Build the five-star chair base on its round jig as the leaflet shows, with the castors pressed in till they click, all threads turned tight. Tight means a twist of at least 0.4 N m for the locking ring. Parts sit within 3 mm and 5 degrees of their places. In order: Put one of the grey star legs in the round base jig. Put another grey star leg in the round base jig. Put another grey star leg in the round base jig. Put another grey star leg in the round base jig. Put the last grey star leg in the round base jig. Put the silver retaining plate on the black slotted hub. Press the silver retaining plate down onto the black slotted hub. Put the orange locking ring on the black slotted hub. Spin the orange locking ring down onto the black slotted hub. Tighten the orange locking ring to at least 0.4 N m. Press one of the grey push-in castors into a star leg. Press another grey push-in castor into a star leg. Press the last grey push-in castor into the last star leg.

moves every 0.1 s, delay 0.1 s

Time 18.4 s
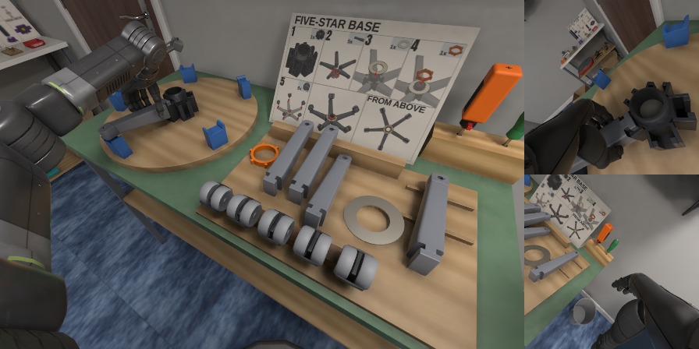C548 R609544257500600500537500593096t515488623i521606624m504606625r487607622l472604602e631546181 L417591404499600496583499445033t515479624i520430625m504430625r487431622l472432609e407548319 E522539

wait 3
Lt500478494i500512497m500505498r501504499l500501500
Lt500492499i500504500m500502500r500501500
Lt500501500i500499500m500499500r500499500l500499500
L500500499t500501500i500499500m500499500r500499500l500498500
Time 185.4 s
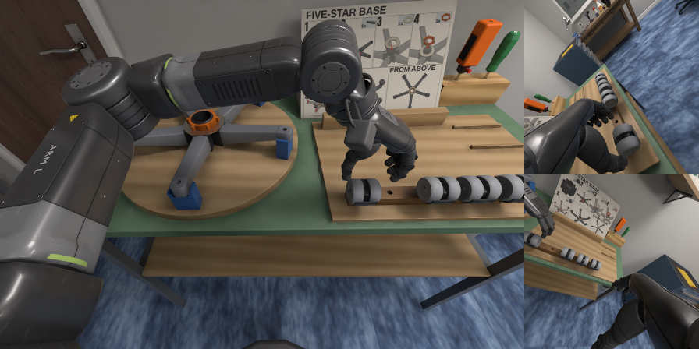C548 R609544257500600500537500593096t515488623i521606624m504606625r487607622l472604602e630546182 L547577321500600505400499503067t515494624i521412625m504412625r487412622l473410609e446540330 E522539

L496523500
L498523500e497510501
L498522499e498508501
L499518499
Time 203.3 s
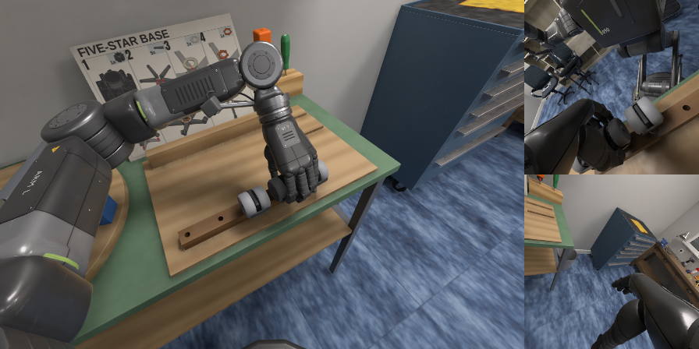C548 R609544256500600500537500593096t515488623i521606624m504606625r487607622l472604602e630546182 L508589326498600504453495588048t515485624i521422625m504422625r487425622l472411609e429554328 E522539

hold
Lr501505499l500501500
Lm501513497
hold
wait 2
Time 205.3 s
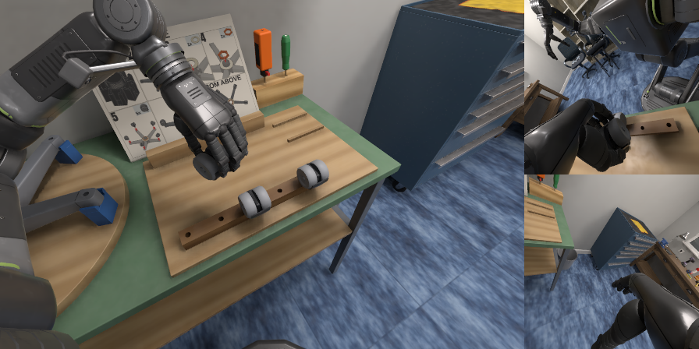C548 R610544257500600500537500593096t515488623i521606624m504606625r487607622l472604602e630546182 L472567324499600503417497555048t516485624i521423625m504423625r487425622l472414610e389547305 E522539

L443496496499479500500
L445496497499479500500
L444496497499478500500
L445496497499479500500
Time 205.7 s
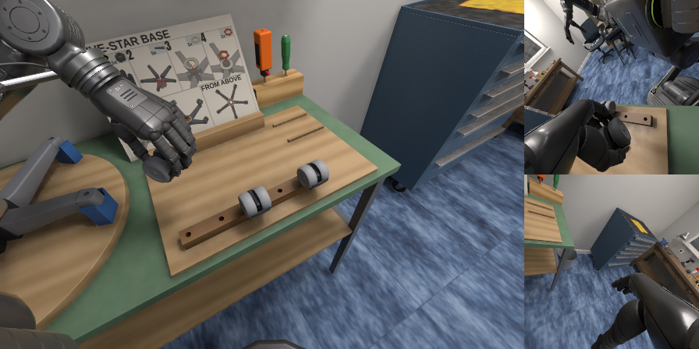C548 R610544257500600500537500593096t515488623i521606624m504606625r487607622l472604602e631546182 L450566323499600501405499530048t516485624i521423625m504423625r487425622l472414610e376549285 E522539

L445496497500479500500e480508451
L445496497500479500500e485508452
L445496497500479499500e489508456
L452496497499481500500
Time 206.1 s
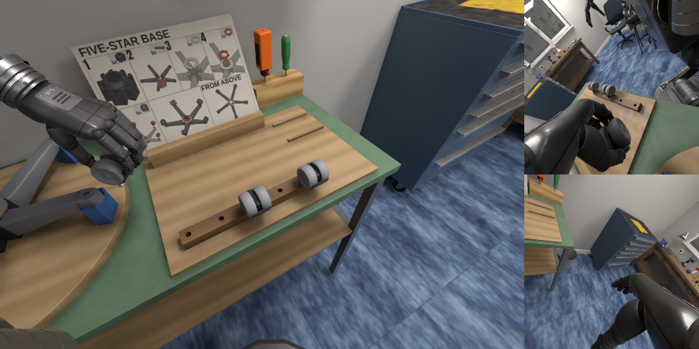C548 R610544256500600500537500593096t515488623i521606624m504606625r487607622l472604602e631546182 L429564322500600501400500502048t516485624i521423625m504423625r487425622l472414610e369551266 E522539

L461496498499485500500t500460488i499522495l500501500
L476498499500490500500
L488499500
hold
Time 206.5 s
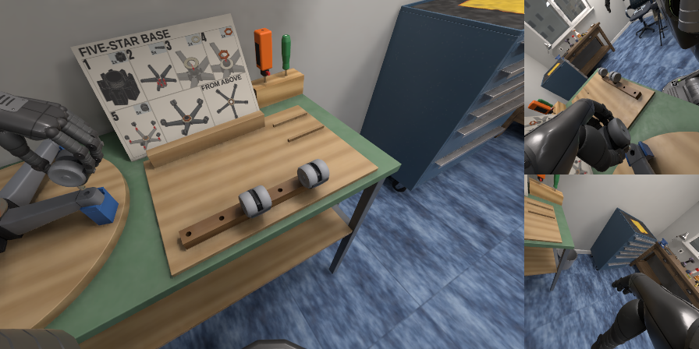C548 R610544256500600501537499593096t515488623i521606624m504606625r487607622l472604602e631546182 L416564321501600500401501483047t515485624i521423625m504423625r487425622l472415610e368553258 E522539

L501498501
hold
hold
hold
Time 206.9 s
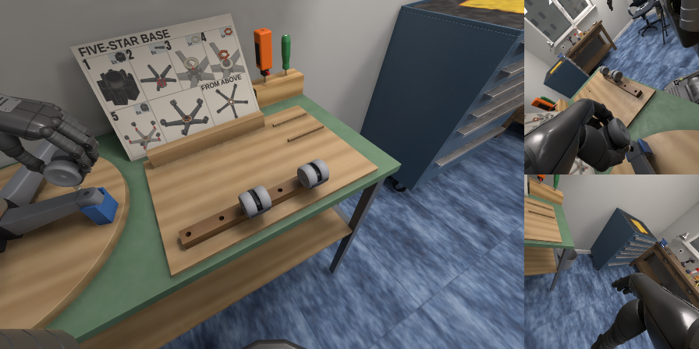C548 R610544256500600500537499593096t515488623i521606624m504606625r487607622l472604602e631546182 L415564322500600500401501483048t515485624i521423625m504423625r487425622l472415610e368553258 E522539

hold
hold
L502500501
hold
L502500501
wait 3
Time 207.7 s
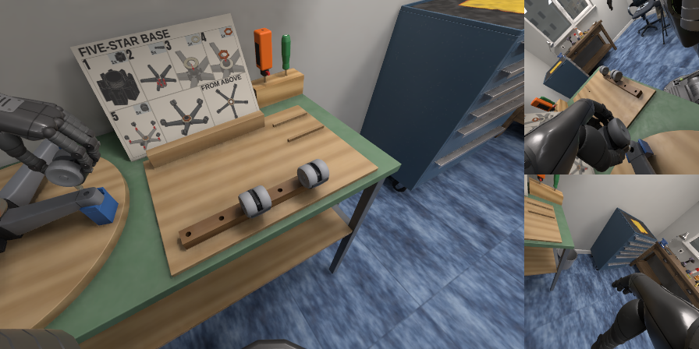C548 R610544256500600500537499593096t515488623i521606624m504606625r487607622l472604602e631546182 L416564322500600500401500483048t515485624i521423625m504423625r487425622l472415610e368553259 E522539

L502504501499501502500
L502510502498502504500
L502514502498502504500
L501513502
L501513501
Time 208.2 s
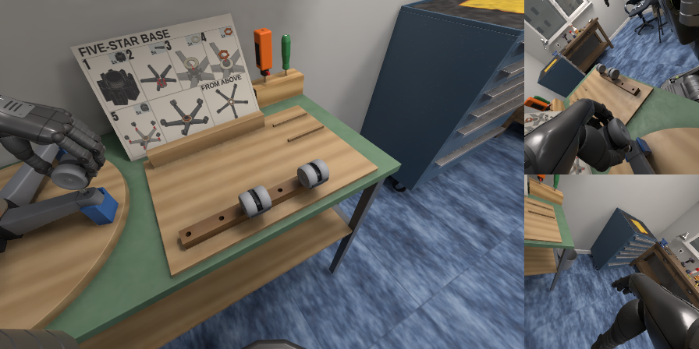C548 R610544256500600500537499593096t515488623i521606624m504606625r487607622l472604602e631546182 L416567322497600499401497485048t515485624i521423625m504423625r487425622l472415610e368552259 E522539

L501512500
L501511500
L501510500
L501510500
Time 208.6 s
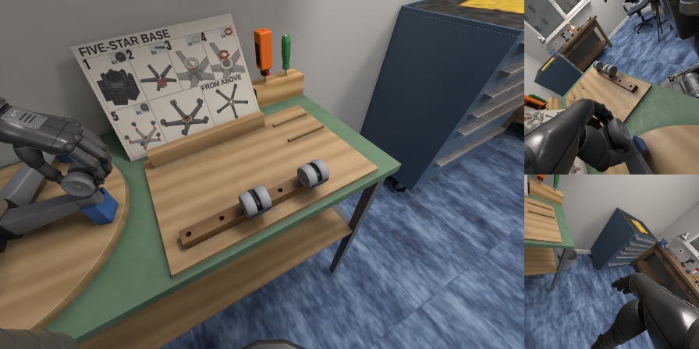C548 R610544256500600500537499593096t515488623i521606624m504606625r487607622l472604602e631546182 L416573322496600498401496485048t514485624i521423625m504423625r487425622l472415610e368552257 E522539

L501509500
L500512501
L500514501
L500514501t505460488l500501500
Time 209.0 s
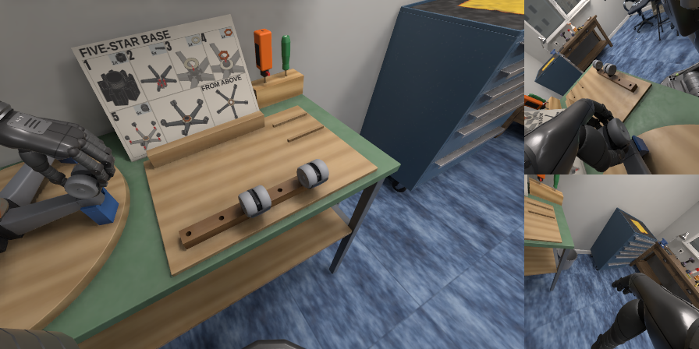C547 R610544257500600501537499593096t515488623i521606624m504606625r487607622l472604602e631546183 L416574323496600500401496485047t514486624i521424625m504423625r487425621l472415610e368552257 E522539

L500512501498501500500
L499506501
L499499501
L499496501
